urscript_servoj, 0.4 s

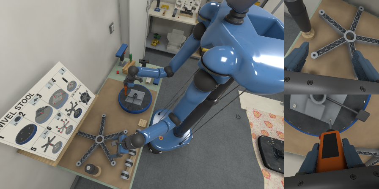R joints -31 19 93 -1 -100 0, 518 41 229, 19 10 -98, -50 86 -1, 46. L joints 47 4 110 22 -80 148, 468 513 261, 63 13 -76, 21 -98 0, 94. Torso joints 750. Base. Camera 310 678 1129, 7 -57 -82, -97 -22 7
servoj([-0.5331, 0.3311, 1.6215, -0.0097, -1.7371, 0.0035]) # right
rq_move(130) # right
servoj([0.8220, 0.0668, 1.9277, 0.3844, -1.4037, 2.5821]) # left
rq_move(0) # left
set_torso([0.750])
set_base([0.000, 0.000, 0.0000])

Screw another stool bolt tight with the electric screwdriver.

servoj([-0.5294, 0.3254, 1.5977, -0.0023, -1.7091, 0.0029]) # right
rq_move(156) # right
servoj([0.8187, 0.0711, 1.9220, 0.3817, -1.4032, 2.5846]) # left
set_base([0.000, 0.000, 0.0005])
